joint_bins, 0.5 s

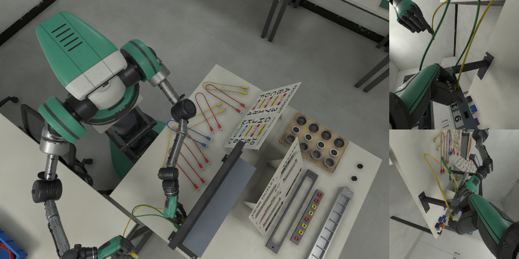R joints 41 52 -8 80 104 -76 -124, 605 -352 229, 79 21 -58, -25 97 0, 3, tips 15 34 124, 16 58 126, 6 45 63, -10 43 56, -22 42 51. L joints 65 4 -57 78 24 -53 -37, 652 -122 195, 78 13 -62, -15 99 1, 2, tips 17 -34 124, 16 -60 125, 6 -43 70, -10 -40 62, -21 -40 56. Torso joints 228. Base. Camera 704 -98 1310, -26 25 -93, 70 71 0

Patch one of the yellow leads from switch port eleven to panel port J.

128 128 128 128 128 128 128 0 128 128 128 128 128 128 128 128 128 128 128 128 128 128 128 124 130 127 139 121 123 134 42 127 131 128 127 125 128 128 128 129 128 128 129 128 128 129 128 128 128 128
